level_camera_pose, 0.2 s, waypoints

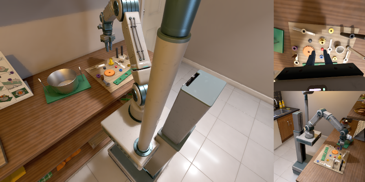R -195 509 909, -2 100 -4, 56 4 82, 27. Base. Camera 678, 4 74 68, 100 -6 0
R451627477498600496556504582027 B500500500

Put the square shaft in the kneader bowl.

R462626486498600498561503579027
